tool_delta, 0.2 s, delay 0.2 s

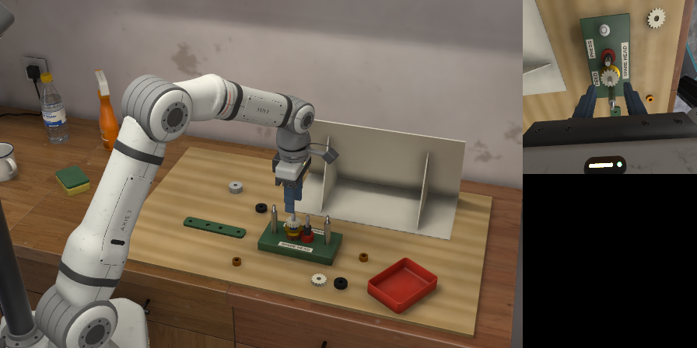R 50 938 1309, 0 100 0, -36 0 -93, 41. Base. Camera 1077, -1 55 83, 100 2 0

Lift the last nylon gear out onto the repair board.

R500500527 B500500500
